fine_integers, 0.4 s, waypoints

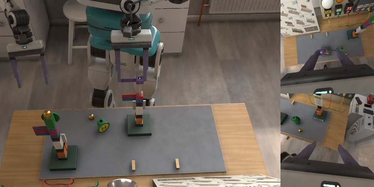R 411 -265 161, 48 22 -85, 42 -91 0, 96. L 418 154 319, 34 10 -93, 29 -96 0, 77. Base. Camera 1122 341 1148, -61 -14 -78, -23 97 1
41081,-26509,16078,-28463,-6316,-8098,9578,41831,15368,31936,-30052,-4400,-5533,7678,0,0,0

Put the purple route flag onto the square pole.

41084,-26511,16079,-28462,-6317,-8099,9578,41816,15371,27350,-30029,-4413,-5662,6807,10,0,0
